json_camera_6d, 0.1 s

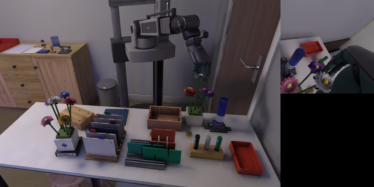R 264 -76 821, 2 84 55, 35 51 -79, 34, tips 15 20 121, 23 70 123, 6 69 122, -8 29 64, -17 31 57. Base. Camera 653, -4 -84 -53
{"arm": {"position": [0.264, -0.076, 0.821], "rotation": [0.936, -0.207, 0.284, 0.351, 0.506, -0.788], "gripper": 0.034, "thumb": [0.015, 0.020, 0.121], "index": [0.023, 0.070, 0.123], "middle": [0.006, 0.069, 0.122], "ring": [-0.008, 0.029, 0.064], "little": [-0.017, 0.031, 0.057]}, "base": [0.000, 0.000, 0.000]}

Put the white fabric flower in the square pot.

{"arm": {"position": [0.266, -0.065, 0.829], "rotation": [0.936, -0.207, 0.284, 0.351, 0.506, -0.788], "gripper": 0.019, "thumb": [0.016, 0.037, 0.118], "index": [0.023, 0.063, 0.122], "middle": [0.006, 0.061, 0.119], "ring": [-0.008, 0.029, 0.063], "little": [-0.016, 0.031, 0.058]}, "base": [0.000, 0.000, 0.000]}
